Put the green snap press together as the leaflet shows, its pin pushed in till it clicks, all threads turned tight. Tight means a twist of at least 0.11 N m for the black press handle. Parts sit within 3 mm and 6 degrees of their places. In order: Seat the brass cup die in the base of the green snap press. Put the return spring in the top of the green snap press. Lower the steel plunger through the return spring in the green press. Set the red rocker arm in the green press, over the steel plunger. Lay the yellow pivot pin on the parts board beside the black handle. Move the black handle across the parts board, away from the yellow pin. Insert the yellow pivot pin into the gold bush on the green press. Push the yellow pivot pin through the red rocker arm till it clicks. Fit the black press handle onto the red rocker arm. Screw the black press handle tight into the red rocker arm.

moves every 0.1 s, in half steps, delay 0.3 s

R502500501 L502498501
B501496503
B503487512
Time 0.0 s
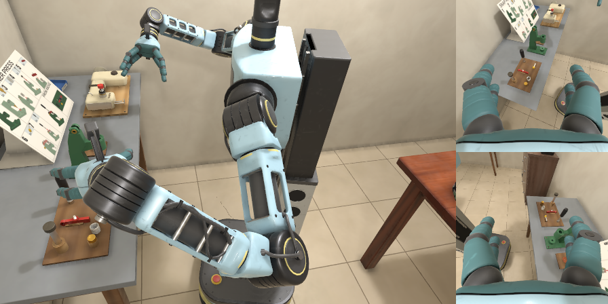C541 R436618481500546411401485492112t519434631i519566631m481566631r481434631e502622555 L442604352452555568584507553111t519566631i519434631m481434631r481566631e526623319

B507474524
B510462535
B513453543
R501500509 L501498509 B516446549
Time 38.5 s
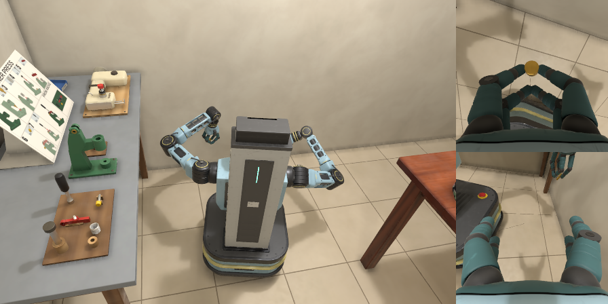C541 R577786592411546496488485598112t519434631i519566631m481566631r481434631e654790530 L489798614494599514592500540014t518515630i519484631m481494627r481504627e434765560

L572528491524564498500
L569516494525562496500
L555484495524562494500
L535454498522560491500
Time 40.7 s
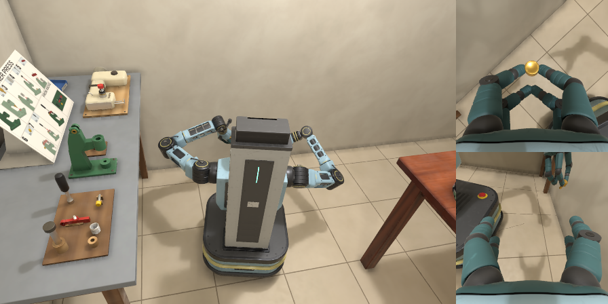C541 R577786592411546496488485598112t519434631i519566631m481566631r481434631e654790530 L513793612526587543585500447015t518515630i519484631m481494627r481504627e432766558

R499466497e500466500 L501466498e500468500
R501458498e500458500 L500456500e500458500
R501448498e499452502 L498448499e500452500
R500442500e499450504 L498440499e502448501
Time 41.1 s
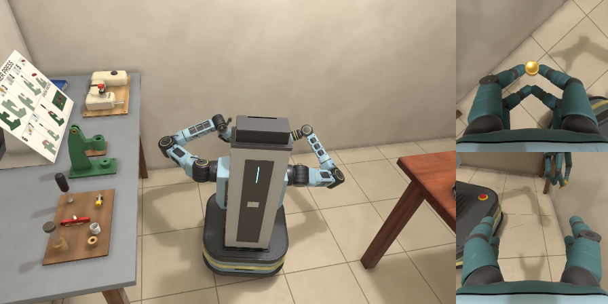C541 R577783592411546496488485598112t519434631i519566631m481566631r481434631e654788530 L513790612526587542585500447015t518515630i519484631m481494627r481504627e432765558

R498438499e499448504 L499438497e502446501
R498442499e499448504 L501440498e502446501
R501442498e499448502 L501444498e502448501
R501446498e499448502 L500446500e502448501
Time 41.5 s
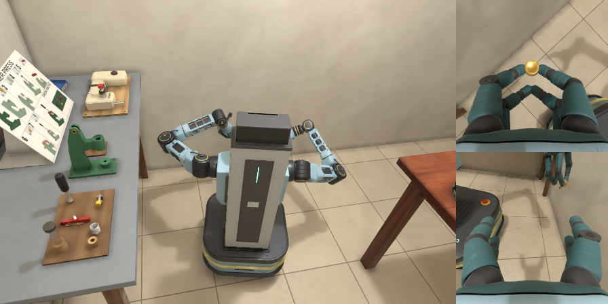C541 R577774592411546496488485598112t519434631i519566631m481566631r481434631e654780530 L513781612526587543585500447015t518515630i519484631m481494627r481504627e432757558

R501446498e499448502 L500448500e500448500
R498450499e500450500 L500450500e500450500
R498450499e499450502 L501450498e500450500
R500450500e499452502 L501450498e500452500
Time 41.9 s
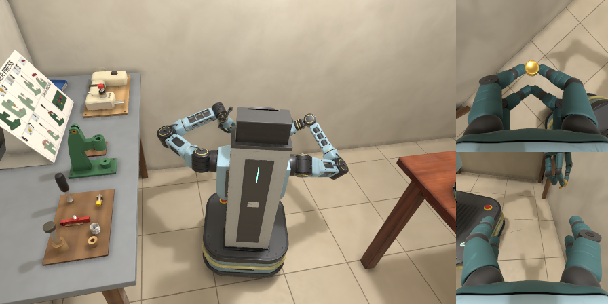C541 R577764592411546496488485598112t519434631i519566631m481566631r481434631e654770530 L513771612526587543585500447015t518515630i519484631m481494627r481504627e432747558

R501450498e500452500 L501450498e500452500
R501452498e498452499 L498450499e500454500
R499448497e498450499 L498448499e500450500
R498446499e499448502 L498444499e500446500
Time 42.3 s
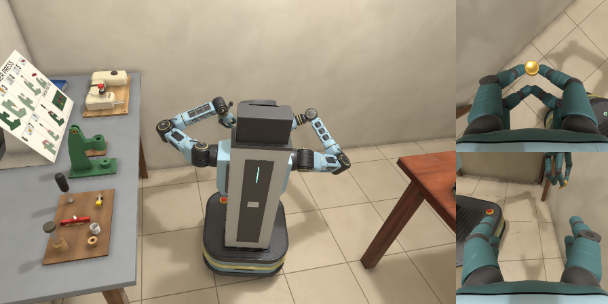C541 R577755592411546496488485598112t519434631i519566631m481566631r481434631e654762530 L513763612526587543585500447015t518515630i519484631m481494627r481504627e432738558

R500450500e499450502 L501450498i499532481e500450500
R500448500e499450502 L501448498e500450500
R501448498e500450500 L501450498e500450500
R499448497e500450500 L499448497e500450500
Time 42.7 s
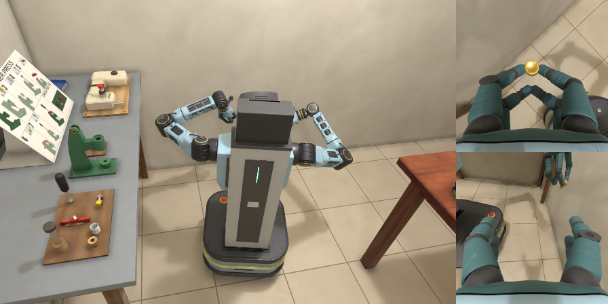C541 R577746592411546496488485598112t519434631i519566631m481566631r481434631e654753530 L513753612526587543585500447015t518515630i519484631m481494627r481504627e432730558

R499452497e500452500 L498450499e500452500
R500452500e499454502 L500452500e500454500
R500452500e499454502 L500452500e502454501
R501452498e497454501 L501452498e500454500
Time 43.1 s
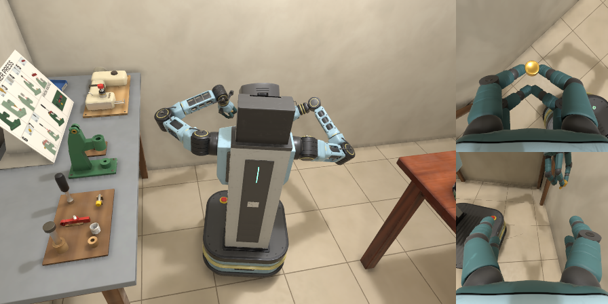C541 R577738592411546496488485598112t519434631i519566631m481566631r481434631e654744530 L513745612526587543585500447014t518515630i519484631m481494627r481504627e432721558

R499450497e498452499 L499450497e500452500
R499446497e499448502 L499446497e500448500
R499448497e499450502 L498448499e500450500
R501450498e499452502 L500450500e500450500
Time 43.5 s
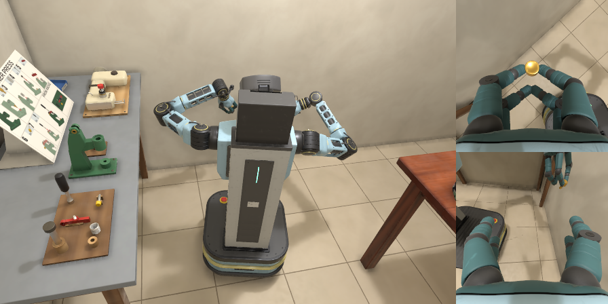C541 R577729592411546496488485598112t519434631i519566631m481566631r481434631e654736530 L513737612526587543585500447014t518515630i519484631m481494627r481504627e432712558

R501452498e499452502 L501452498e500452500
R500454500e499452502 L501452498e500454500
R498452499e499452502 L499452497e500454500
R498450499e497452501 L499450497e500454500
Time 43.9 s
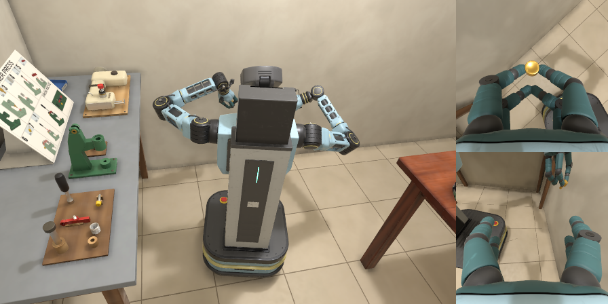C541 R577721592411546496488485598112t519434631i519566631m481566631r481434631e654727530 L513728612526587543585500447014t518515630i519484631m481494627r481504627e432704558

R499448497e497450501 L498448499e500450500
R501448498e498448499 L500448500e500448500
R501452498e501448498 L500450500e500448500
R501458498e499452497 L501458498e498452499
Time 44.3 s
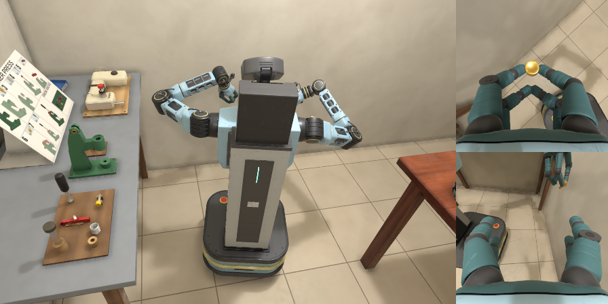C541 R577712593411546496488485598112t519434631i519566631m481566631r481434631e654718530 L513719612526587543585500447014t518515630i519484631m481494627r481504627e432695558

R499468497e499462497 L499466497e498462499
R499476497e500474500 L499476497e501474498
R498486499 L498484499
hold
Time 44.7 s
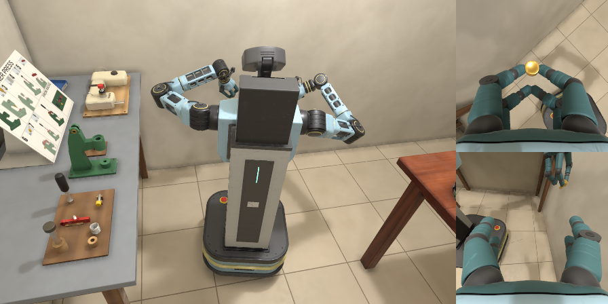C541 R577704592411546496488485598112t519434631i519566631m481566631r481434631e654709530 L513711612526587543585500447014t518515630i519484631m481494627r481504627e432686558

hold
R501496498
hold
hold
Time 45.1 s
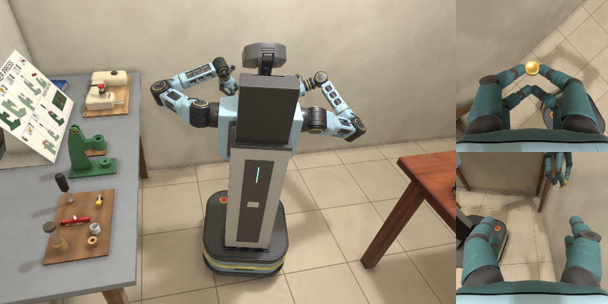C541 R577702593411546496488485598112t519434631i519566631m481566631r481434631e654706530 L513709612526587543585500447014t518515630i519484631m481494627r481504627e432683558

hold
R499496497 L501496498
R499490497e497492501 L501492498e500492500
R499482497e497484501 L499482497e500484500
R499474497e500474500 L499474497e500474500
R499466497e499466502 L499464497e500466500
R501456498e499458502 L501456498e502458501
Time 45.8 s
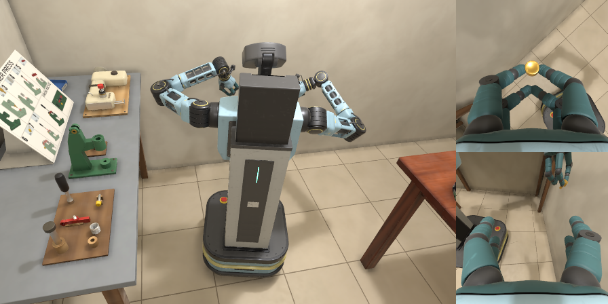C541 R577701593411546496488485598112t519434631i519566631m481566631r481434631e654706530 L513709612526587543585500447014t518515630i519484631m481494627r481504627e432683558

R501448498e499452504 L501448498e502452501
R501440498e498448506 L499440497e501448503
R498438499e498448506 L498438499e501446503
R498442499e499448504 L498442499e502448501
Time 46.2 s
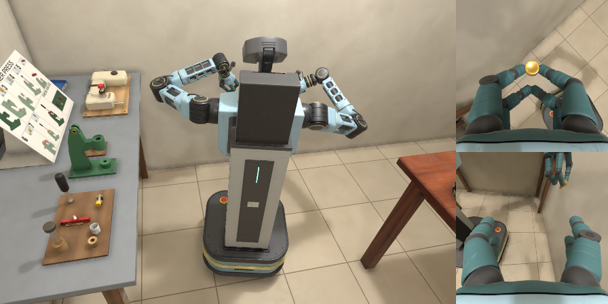C541 R577696592411546496488485598112t519434631i519566631m481566631r481434631e654700530 L513703612526587543585500447014t518515630i519484631m481494627r481504627e432677558

R499446497e499448502 L501444498e502448501
R501448498e499450502 L501446498e502448501
R501450498e499452502 L501450498e500450500
R499452497e499454502 L499454497e500454500
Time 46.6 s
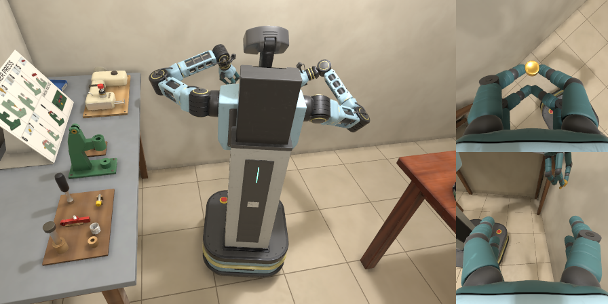C541 R577686593411546496488485598112t519434631i519566631m481566631r481434631e654691530 L513693612526587543585501447014t518515630i519484631m481494627r481504627e432668558

R499454497e499454502 L499454497e500456500
R499454497e497454501 L499454497e500456500
R501450498e497452501 L501450498e502452501
R501446498e499448502 L501446498e502448501
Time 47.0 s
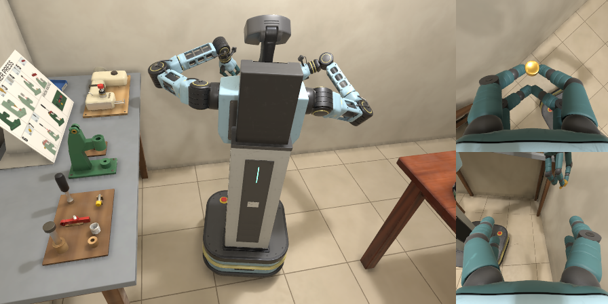C541 R577677593411546496488485598112t519434631i519566631m481566631r481434631e654682530 L513684612526587543585500447014t518515630i519484631m481494627r481504627e432659558

R499446497e499448502 L499446497e502448501
R499448497e499450502 L499448497i499532481e500450500
R499450497e499452502 L499450497e500452500
R499452497e499454502 L498450499e502452501
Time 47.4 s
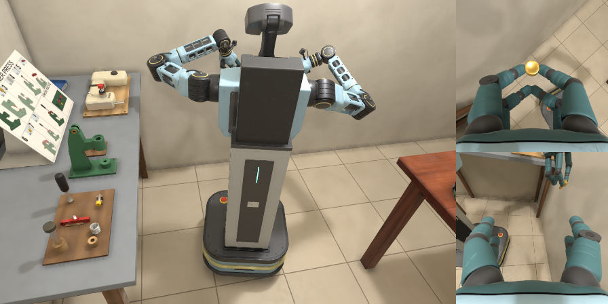C541 R577668592411546496488485598112t519434631i519566631m481566631r481434631e654673530 L513676612526587543585500447014t518515630i519484631m481494627r481504627e432650558

R499450497e499454504 L498450499e502452501
R500454500e497454501 L501454498e502454501
R500450500e497452501 L501450498e502452501
R499448497e497448501 L501446498e502448501
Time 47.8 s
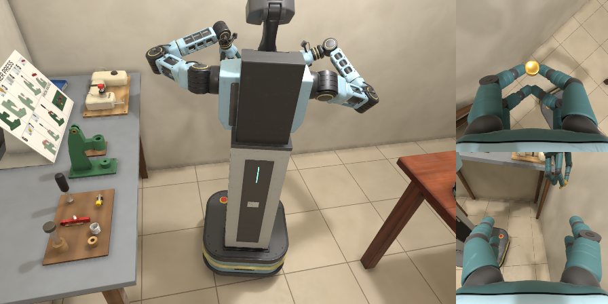C541 R577660592411546496488485598112t519434631i519566631m481566631r481434631e654665530 L513667612526587543585500447014t518515630i519484631m481494627r481504627e432642558

R499444497e499446502 L499444497e500446500
R499444497e499446502 L499444497i499532481e500446500
R499444497e499446502 L499444497i499532481e500446500
R499446497e499448502 L499444497i499532481e500446500
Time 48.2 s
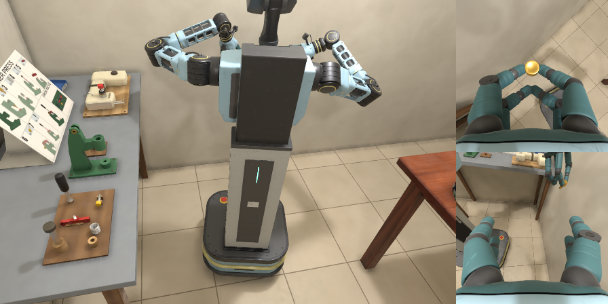C541 R577651593411546496488485598112t519434631i519566631m481566631r481434631e654656530 L513658612526587543585500447014t518515630i519484631m481494627r481504627e432633558

R499448497e499450502 L499446497i499532481e502450501
R501450498e499452502 L499450497i499532481e502452501
R501450498e499452502 L501452498i499532481e502452501
R501450498e499452502 L501450498i499532481e502452501
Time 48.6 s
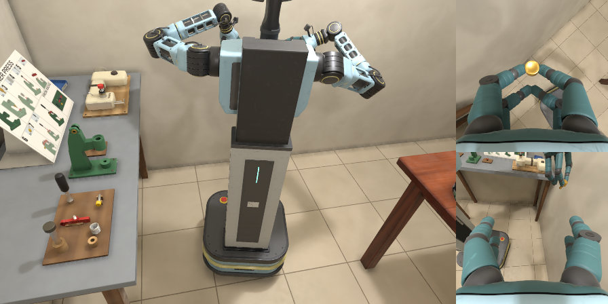C541 R577642593411546496488485598112t519434631i519566631m481566631r481434631e654646530 L513649612526587543585500447014t518515630i519484631m481494627r481504627e432623558

R499450497e497452501 L499450497i499532481e502452501
R499446497e497450501 L499446497i499532481e500450500
R499444497e497448501 L499446497t500481492i499532481e500446500
R499448497e499446502 L499446497i499532481e500446500
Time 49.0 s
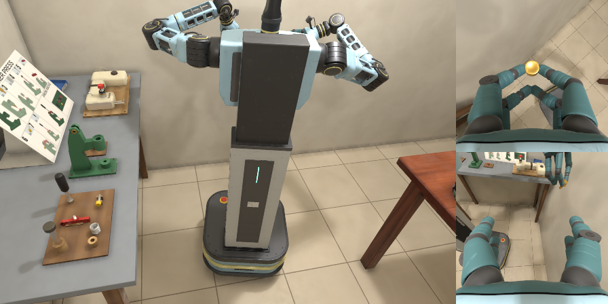C541 R577633593411546496488485598112t519434631i519566631m481566631r481434631e654638530 L513640612526587543585500447014t518515630i519484631m481494627r481504627e432615558

R499454497e500450500 L499452497i499532481e500450500
R499462497e499454497 L499460497i499532481e498456499
R499470497e498464499 L499470497i499532481e500466500
R499480497e498478499 L498480499i499532481e500478500
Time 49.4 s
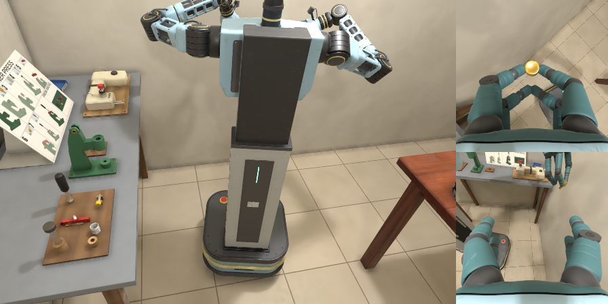C541 R577624593411546496488485598112t519434631i519566631m481566631r481434631e654629530 L513631612526587543585500447014t518516631i519484631m481494627r481504627e432606558

Li499532481
R501494498 Li499532481
Li499532481
Li499532481
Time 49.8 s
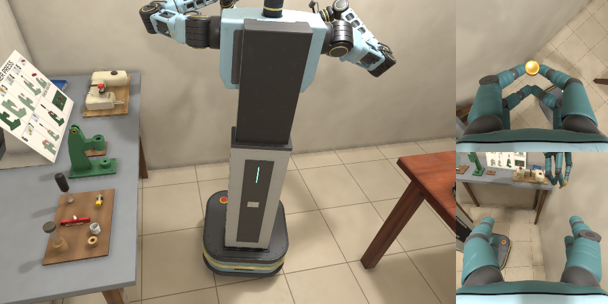C541 R577618593411546496488485598112t519434631i519566631m481566631r481434631e654622530 L513625612526587543585500447014t518516631i519484631m481494627r481504627e432599558

Li499532481
Li499532481
Li499532481
Li499532481 B500500503
R499498497 Li499532481 B501500508
Li499532481 B501501514
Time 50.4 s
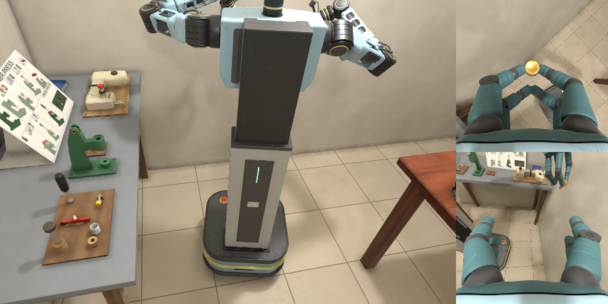C541 R577618593411546496488485598112t519434631i519566631m481566631r481434631e654621530 L513625612526587543585500447014t518516631i519484631m481494627r481504627e432599558

L499498497i499532481 B502501520
Li499532481 B502501525
Li499532481 B502501531
Li498532481 B503502536
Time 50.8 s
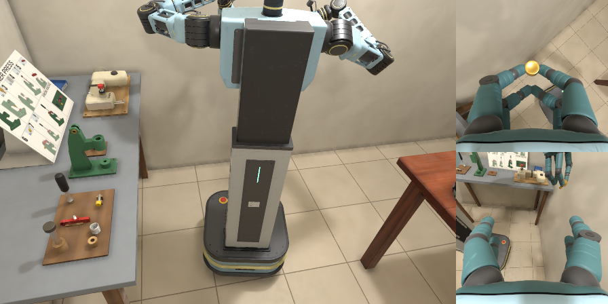C541 R574618594411546493485485598112t519434631i519566631m481566631r481434631e653621533 L509625612525587543586501449014t518516631i519484631m481494627r481504627e430599556

Li498532481 B504502541
Li498532481 B504502546
Li498532481 B504502551
Li498532481 B504502555
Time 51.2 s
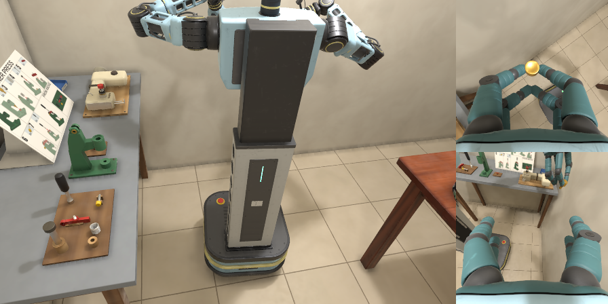C541 R562618598413546485475485596112t519434631i519566631m481566631r481434631e648621544 L497625609520587546591501458014t518516631i519484631m481494627r481504627e424599546

Li498532481 B504503560
Li498532481 B505503564
Li498532481 B506503567
Li498532481 B506503570
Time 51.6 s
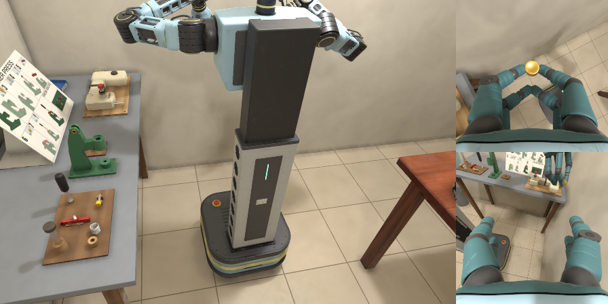C541 R543618603416546471460485590112t519434631i519566631m481566631r481434631e637621562 L477625603513587548596500473014t518516631i519484631m481494627r481504627e416599530

Li498532481 B506503573
Li498532481 B506504576
Li498532481 B506504579
Li498532481 B506504581
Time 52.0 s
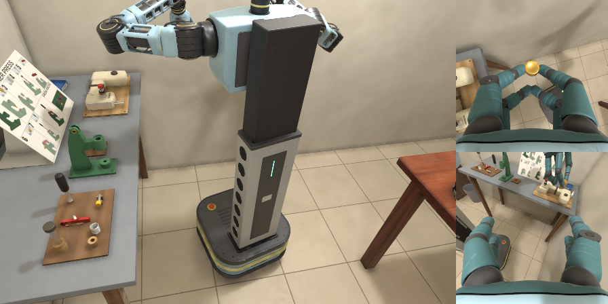C541 R518618604424546454442485580112t519434631i519566631m481566631r481434631e618621583 L452625590502587550600500494014t518516631i519484631m481494627r481504627e408599507

Li498532481 B506504582
Li498532481 B506504583
Li498532481 B507504584
Li498532481 B507504584
